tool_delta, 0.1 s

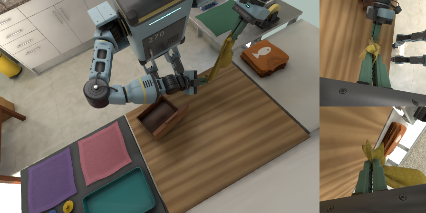R 96 709 510, 79 49 36, 10 -68 72, 4. L 191 479 536, -46 87 -19, -39 0 92, 4. Base. Camera 817, -17 87 47, 98 19 0

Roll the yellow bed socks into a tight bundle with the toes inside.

R500499500501500553496 L502500501500500500497
